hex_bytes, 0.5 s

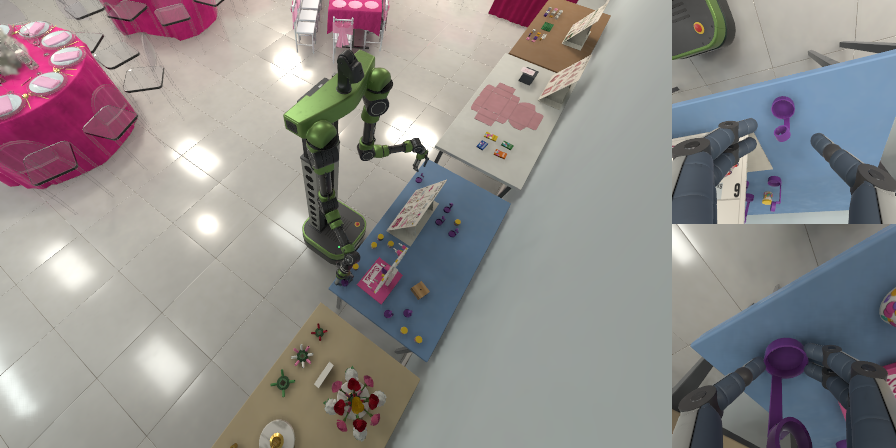R 82 1727 463, 11 97 -19, 86 0 51, 40, tips 0 -28 144, 12 29 146, -12 29 146. L 641 1620 1281, 15 96 -23, 83 0 56, 58, tips 0 38 146, 12 -37 146, -12 -37 146. Base. Camera 1746, 1 89 45, 100 -2 0

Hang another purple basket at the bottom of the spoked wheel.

6E99316A37488205D8CE38007E4804800819806800831807800800800800800800890800800800800800800800800800800800800
